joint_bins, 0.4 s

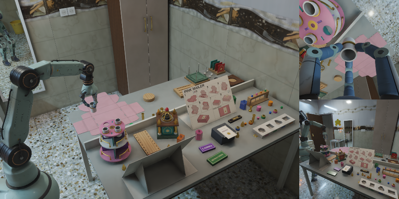R joints 32 17 89 3 70 -82, 425 -255 351, -1 0 -100, 66 75 0, 31, tips 0 -24 147, 20 11 147, -21 12 146. Torso joints 308. Base. Camera -846 -813 1271, 82 13 -56, 13 -99 -4

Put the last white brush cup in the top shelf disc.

132 130 127 128 127 126 28 128 128 128 128 128 128 128 128 128 128 128 128 128
